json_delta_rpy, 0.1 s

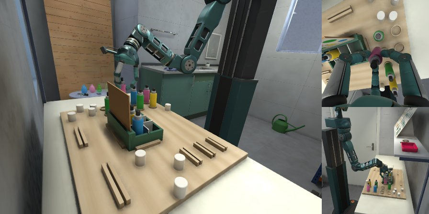R 520 98 1009, 22 12 -97, -46 -86 -21, 28, tips 0 -21 152, 20 12 152, -20 12 151. Base. Camera 536 728 1158, -27 -89 -35, -96 27 8

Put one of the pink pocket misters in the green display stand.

{"arm": {"position": {"x": -2.3, "y": 20.6, "z": 4.3}, "rotation": {"roll": -0.3, "pitch": 0.3, "yaw": 2.0}, "grip": 0.09}}
